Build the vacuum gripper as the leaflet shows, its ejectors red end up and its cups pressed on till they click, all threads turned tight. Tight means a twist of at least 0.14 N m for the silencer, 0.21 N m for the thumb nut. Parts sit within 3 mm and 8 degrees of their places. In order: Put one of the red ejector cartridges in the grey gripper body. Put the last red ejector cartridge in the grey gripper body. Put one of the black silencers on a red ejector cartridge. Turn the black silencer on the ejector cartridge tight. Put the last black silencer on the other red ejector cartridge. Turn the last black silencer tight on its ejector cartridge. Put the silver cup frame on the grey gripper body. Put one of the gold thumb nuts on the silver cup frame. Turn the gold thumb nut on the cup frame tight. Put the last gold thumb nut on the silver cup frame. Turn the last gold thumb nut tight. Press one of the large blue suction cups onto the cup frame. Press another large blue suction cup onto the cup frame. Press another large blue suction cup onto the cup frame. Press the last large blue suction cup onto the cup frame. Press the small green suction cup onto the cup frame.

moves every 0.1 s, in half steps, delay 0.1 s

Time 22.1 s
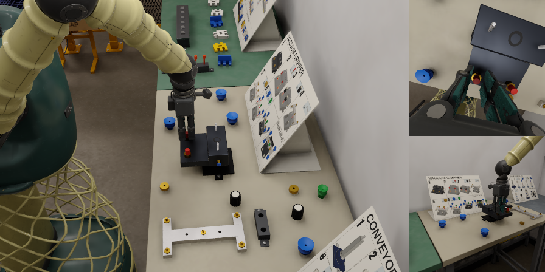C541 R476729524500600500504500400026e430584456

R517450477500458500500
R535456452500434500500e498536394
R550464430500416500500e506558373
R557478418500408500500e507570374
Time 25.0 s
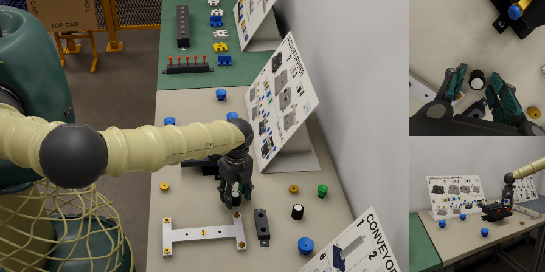C541 R511748472499600500587500550052e436635397

R500500500500500500460
R499500501500500500460
R499498501500500500471
hold
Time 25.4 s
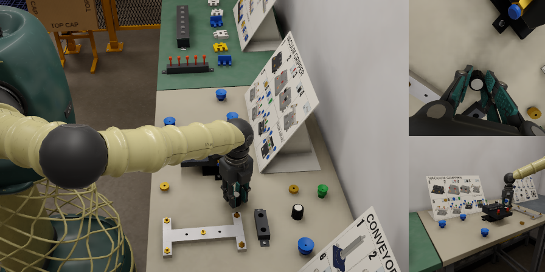C541 R511748472499600500587500550028e436635397

hold
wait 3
R500490500
R499478501500496500500
R494466505500476500500
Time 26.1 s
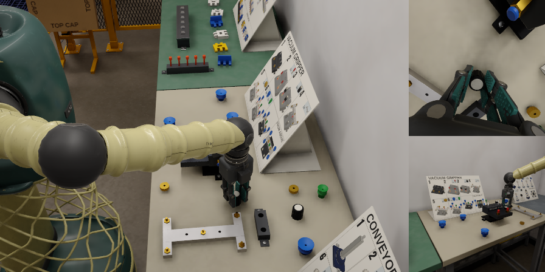C541 R511747472499600500587500550028e436634397

R488458511499452499500e488494490
R475446523499426499500e482496484
R460438534499410501500e482488489
R454434542499402501500e483484494
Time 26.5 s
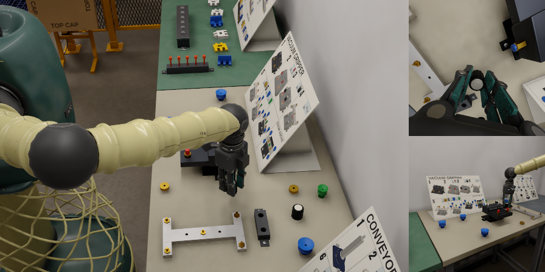C541 R507737476500600500558500581028e433633395

R450434549499400501500e486488494
R445438550499402501500e487488495
R444440551500402503500e490490495
R442446556501402501500e496492501
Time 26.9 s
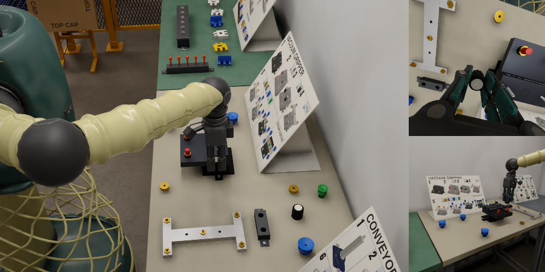C541 R496723486501600499489501599028e429629394

R439454558501402501500e500492506
R438468557499410501500e507494510
R441482554499422501500e512498513
R451502547500440503500e518504514
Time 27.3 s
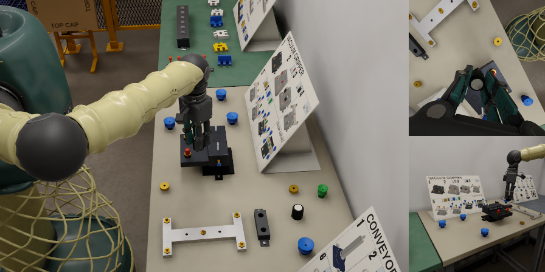C541 R484714498501600499428501569028e429627395

R463516537501456501500
R476522522501476501500
R488520511
R496514504
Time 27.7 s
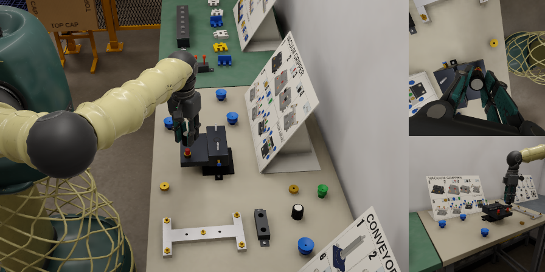C541 R477717504500600500412500547028e432628397

R499508501
R500504500
hold
hold
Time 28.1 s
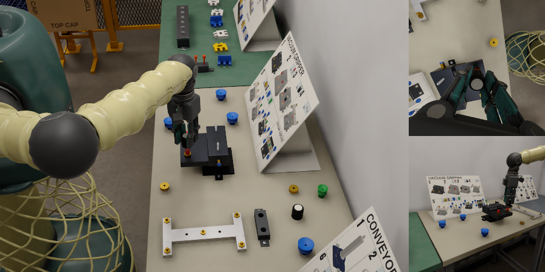C541 R476719505500600500412500547028e433629398

hold
R499502501
R500506503
R500508503
R501510501
R499510501
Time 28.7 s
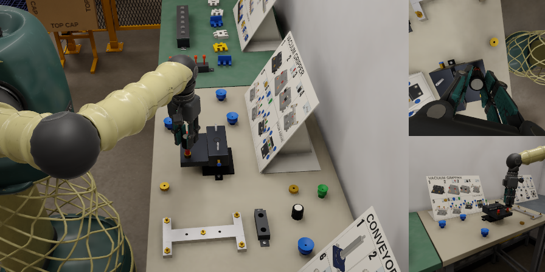C541 R477720505500600500412500547028e434629398

R499510501
R500510500
R500510500
R500510500
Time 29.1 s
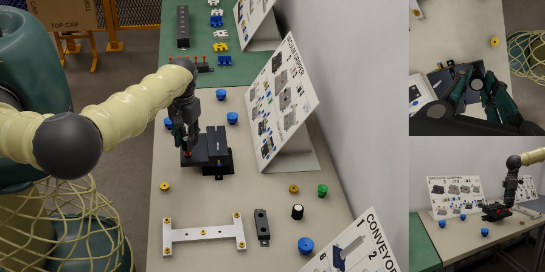C541 R477722505500600500412500547028e434630398

R500510500
R501510501
R500510503
R499510501e504510499
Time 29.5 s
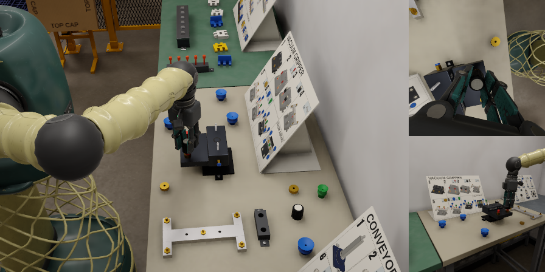C541 R477725505500600500412500547028e435631398

R500510500
R500510500
R500510500
R499510501
